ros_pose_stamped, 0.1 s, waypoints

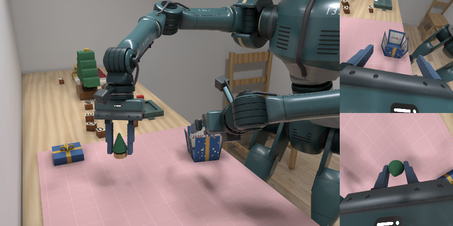R 646 -211 108, 19 15 -97, 62 -79 0, 37. L 440 -79 136, -51 -68 -53, -80 60 0, 110. Base. Camera 1056 322 462, -69 -63 -37, -67 74 0
right_pose: {position: {x: 0.6459, y: -0.2114, z: 0.1077}, orientation: {x: -0.938, y: -0.325, z: -0.114, w: 0.041}}
right_gripper: {position: 0.0366}
left_pose: {position: {x: 0.4402, y: -0.0786, z: 0.1365}, orientation: {x: 0.392, y: -0.781, z: 0.219, w: 0.434}}
left_gripper: {position: 0.1100}
base: {forward: 0.0000, left: 0.0000, turn_left: 0.000}

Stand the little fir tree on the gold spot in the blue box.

right_pose: {position: {x: 0.6091, y: -0.2036, z: 0.1110}, orientation: {x: -0.938, y: -0.323, z: -0.116, w: 0.040}}
right_gripper: {position: 0.0341}
left_pose: {position: {x: 0.4400, y: -0.0782, z: 0.1367}, orientation: {x: 0.392, y: -0.781, z: 0.219, w: 0.434}}
